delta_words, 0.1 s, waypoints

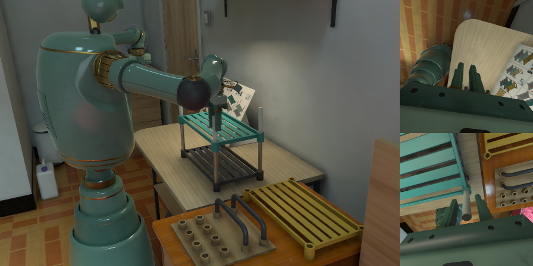R 34 453 1264, -1 100 -1, 38 0 -92, 38. L -315 403 1875, 1 100 0, 92 -1 39, 14. Base. Camera 714, -2 35 94, 100 5 0

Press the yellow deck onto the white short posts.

R left 1 up 1 tipnear 1 L right 0 tipaway 0 B500500500
